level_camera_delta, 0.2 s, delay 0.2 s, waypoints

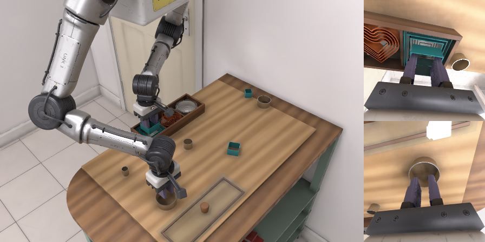R -81 853 640, 0 100 0, -72 0 -69, 18. L -151 842 951, -1 100 0, -71 -1 -70, 30. Base. Camera 928, -2 66 75, 100 3 0

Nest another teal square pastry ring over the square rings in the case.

R500532500499500500500 L500534500501499499503 B500500500
